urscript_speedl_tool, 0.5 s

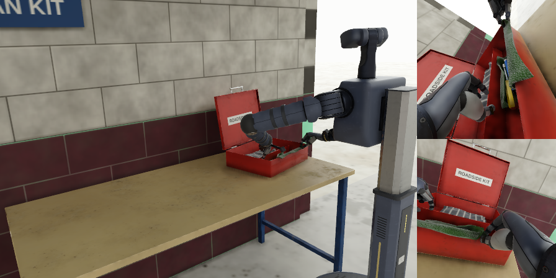R 546 587 1957, -60 79 14, -46 -48 75, 0, tips 16 44 125, 16 59 126, 7 45 63, -10 43 56, -22 42 51. L 301 609 1878, -20 87 45, -45 32 -83, 15, tips 15 -25 124, 15 -68 126, 7 -44 74, -10 -40 66, -21 -39 60. Base. Camera 697, -1 25 97, 100 4 0

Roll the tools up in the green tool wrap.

speedl(in_tool([0.000, 0.000, 0.000, 0.00, 0.00, 0.00]), a=5) # right
rq_move(254) # right
set_thumb([0.000, 0.000, 0.000]) # right
set_index([0.000, 0.000, 0.000]) # right
set_middle([0.000, 0.000, 0.000]) # right
set_ring([0.000, 0.000, 0.000]) # right
set_little([0.000, 0.000, 0.000]) # right
speedl(in_tool([0.005, 0.008, 0.030, 0.00, 0.00, 0.00]), a=5) # left
rq_move(214) # left
set_thumb([0.000, 0.000, 0.000]) # left
set_index([0.000, 0.000, 0.000]) # left
set_middle([0.000, 0.000, 0.000]) # left
set_ring([0.000, 0.000, 0.000]) # left
set_little([0.000, 0.000, 0.000]) # left
set_base([0.000, 0.000, 0.000])
